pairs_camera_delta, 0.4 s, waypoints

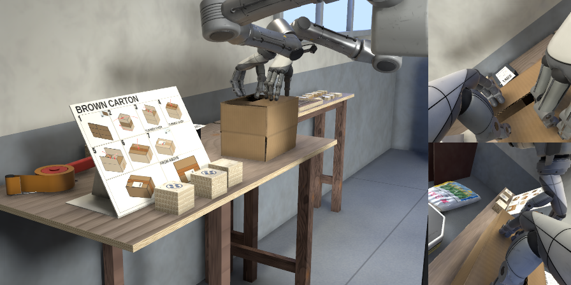R 238 -167 1891, -2 98 21, -52 17 -83, 104, tips 8 -13 132, 25 113 135, 7 114 135, -12 113 131. L 119 -167 1806, -3 97 26, 85 16 -51, 40, tips 14 -22 134, 25 -77 135, 6 -81 135, -11 -79 131. Base. Camera 485, 0 -97 -24

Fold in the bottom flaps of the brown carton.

R: position x=-1 y=+5 z=+3 rotation rx=+0.8 ry=+0.7 rz=-0.7 grip=-12 thumb thumb_x=+1 thumb_y=+6 thumb_z=+1 index index_x=+0 index_y=-1 index_z=+0 middle middle_x=-3 middle_y=-7 middle_z=+2 ring ring_x=+0 ring_y=+0 ring_z=+0 | L: position x=+4 y=+21 z=+9 rotation rx=-0.4 ry=+0.2 rz=-0.6 grip=-2 thumb thumb_x=+0 thumb_y=-1 thumb_z=+0 index index_x=+0 index_y=-1 index_z=+1 middle middle_x=+0 middle_y=+3 middle_z=+0 ring ring_x=+0 ring_y=+0 ring_z=+0 | base forward=+0 left=+0 turn_left=+0.0
